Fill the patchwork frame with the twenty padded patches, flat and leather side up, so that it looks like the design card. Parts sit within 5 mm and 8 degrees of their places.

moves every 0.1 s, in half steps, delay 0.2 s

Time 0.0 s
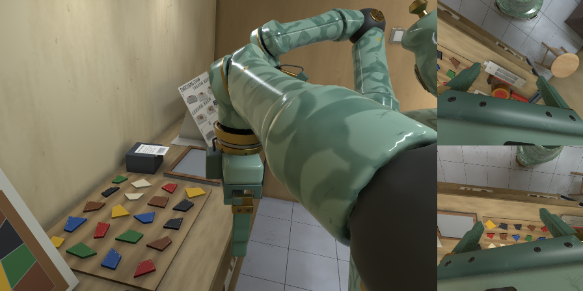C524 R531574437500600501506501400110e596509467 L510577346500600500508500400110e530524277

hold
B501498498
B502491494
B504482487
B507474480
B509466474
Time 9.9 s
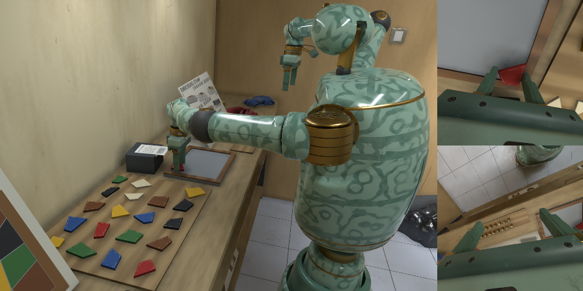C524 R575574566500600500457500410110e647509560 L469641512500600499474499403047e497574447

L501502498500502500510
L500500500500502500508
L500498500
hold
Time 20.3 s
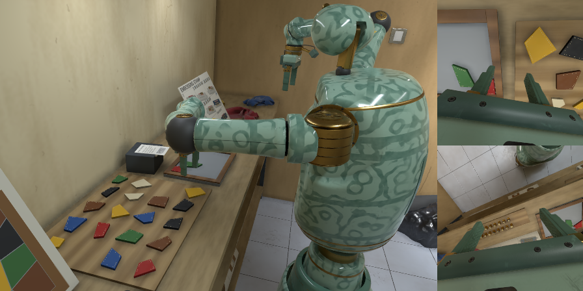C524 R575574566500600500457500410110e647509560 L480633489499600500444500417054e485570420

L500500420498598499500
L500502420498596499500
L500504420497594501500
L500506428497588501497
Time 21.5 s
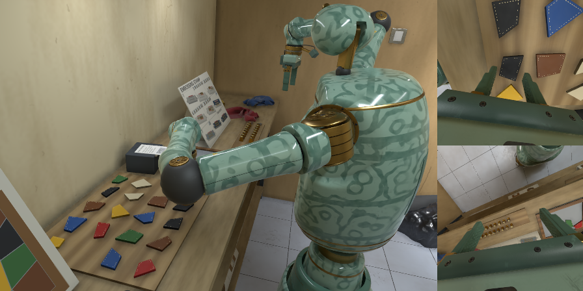C524 R575574566500600500457500410110e647509560 L480638454500600500413500549051e488580383

L500512500498500499500
L500526500498502499500
L501530498
L501522498
L500512500
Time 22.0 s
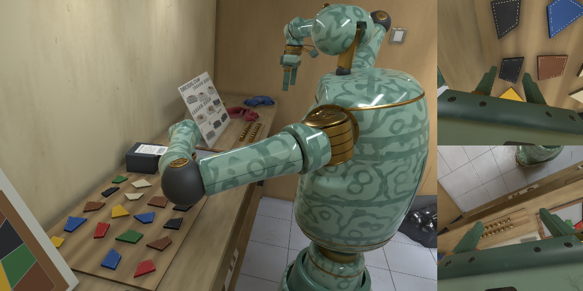C524 R575574566500600500457500410110e647509560 L480641454500600499413501549051e488581384

L502506501502500501495
hold
L500500500500500500495
hold
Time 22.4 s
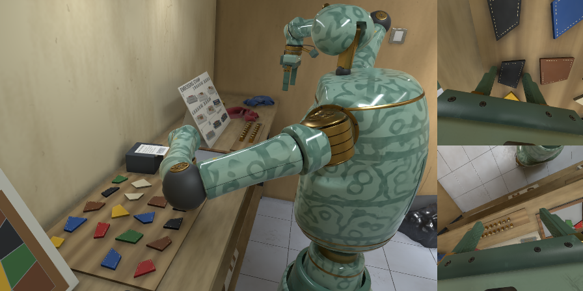C524 R575574566500600500457500410110e647509560 L480644454500600499413500550046e489583384

L500498500500500500495
hold
hold
L501490498
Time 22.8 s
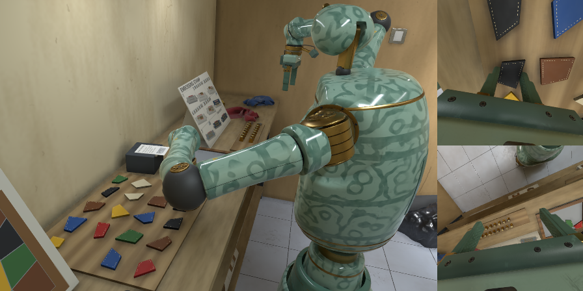C524 R575574566500600500457500410110e647509560 L480644454500600499413500550040e489584384

L501478503500502500495
L505468521500508500500
L510466544500518500500
L517468573500530500500
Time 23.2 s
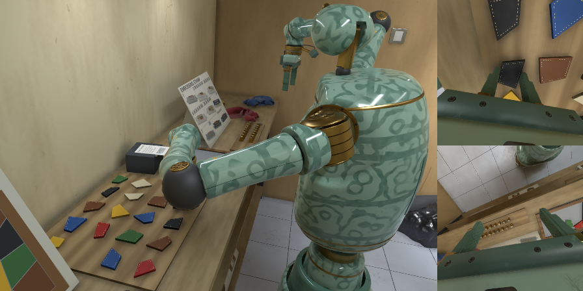C524 R575574566500600500457500410110e647509560 L480642454500600499413500550038e489582384

L522474598500540500500
L526484616500548500500
L527492623500552500500e504514623
L529496627502552501500e516518627
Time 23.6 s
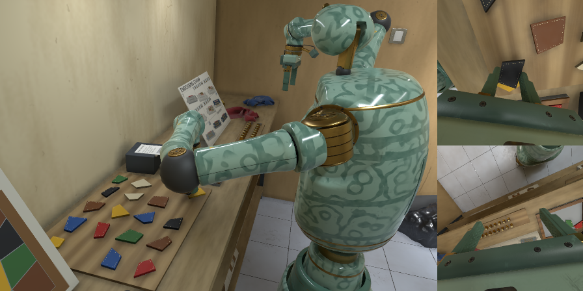C524 R575574566500600500457501410110e647509560 L483636469500600499425501566038e485580397

L530498630502552501500
L530500630504554502500
L528500629504554502500
L526506616502548501500
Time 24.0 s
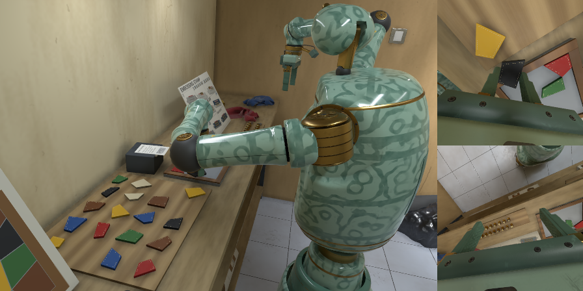C524 R575574566500600501457501410110e646509560 L488635495500600498455502589038e488582424

L523512605502544501500
L519518583503534504500
L514522562503526504500
L507518538504516502500
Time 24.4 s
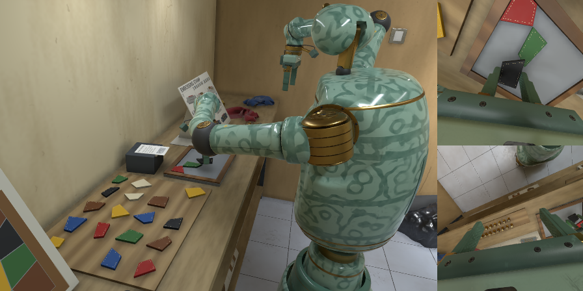C524 R575574566500600500457501410110e646509560 L494636519501600498489502599038e500583449

L503514520502510501500
hold
hold
L500500500
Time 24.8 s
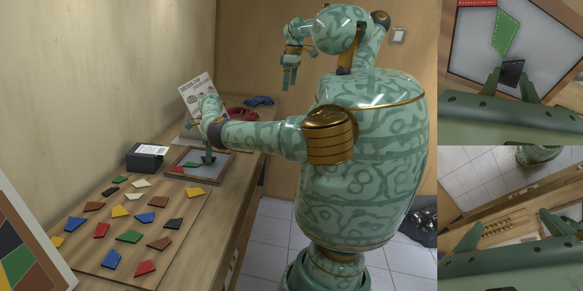C524 R575574566500600500457501410110e647509560 L496640529499600499503501600038e508584458

hold
hold
L500502500
L498508499
L498512499
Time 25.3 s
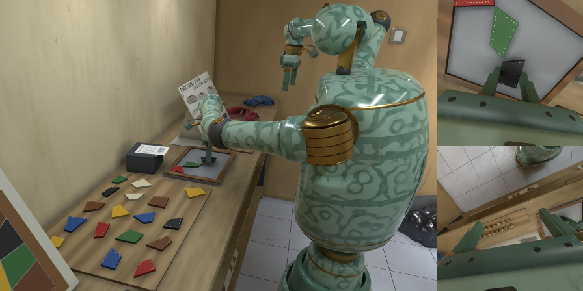C524 R575574566500600500457500410110e647509560 L496640529499600499503501600038e508584459

L501514498
L501510498
L501504498500500500510
L500500500500500500508
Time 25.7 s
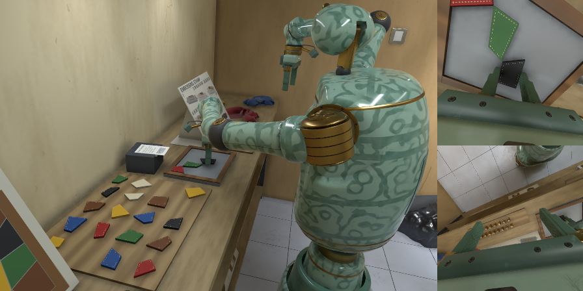C524 R575574566500600500457500410110e647509560 L495643529499600499503501600038e509585459

hold
hold
hold
hold
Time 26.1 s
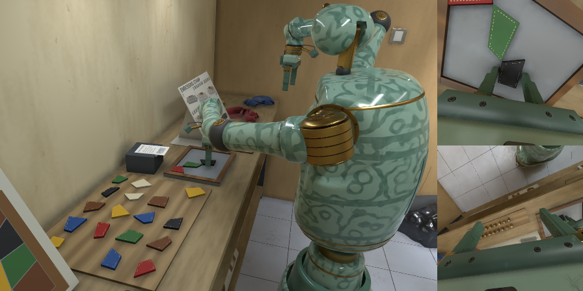C524 R575574566500600500457500410110e647509560 L495643529499600499503501600046e509585459

L501484498
L500470496501498498500
L498464483501484498500
L496468466500468500500
L491474441500446500500
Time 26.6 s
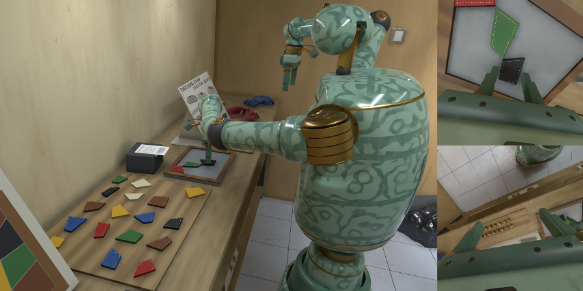C524 R575574566500600500457500410110e647509560 L495639529500600499502501600046e508584458

L490480422500428500500
L488486407498412499500
L488492400499406497525
L488498396499404497500
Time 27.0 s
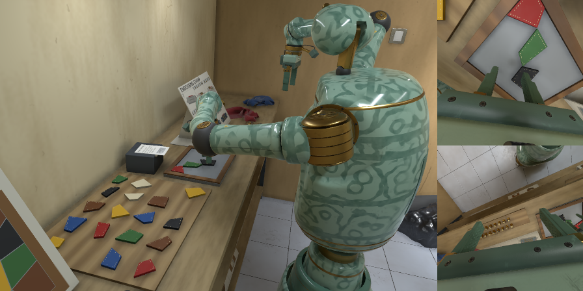C524 R575574566500600500457500410110e647509560 L494634516499600500461499592046e498583446

L490500397499404497500
L489500399498404499500
L489500399498404499500
L489506406499412497500
